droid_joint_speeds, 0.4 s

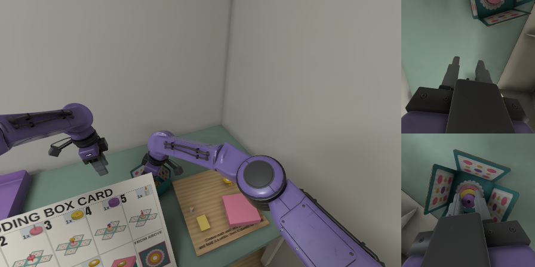R joints 94 -9 62 41 -38 -66 -9, 627 112 65, 13 34 -93, 93 -37 0, 27. L joints 128 13 13 66 4 -74 -50, 629 266 148, 2 -6 -100, -97 -24 0, 35. Torso joints 710. Base. Camera 136 -13 640, 79 -12 -61, -15 -99 0

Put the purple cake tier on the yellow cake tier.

[-0.06, -0.03, -0.02, -0.05, -0.01, 0.04, -0.04, 0.81, 0.00, 0.00, 0.00, 0.00, 0.00, 0.00, 0.00, 0.63, 0.000, 0.000, 0.000, 0.000]
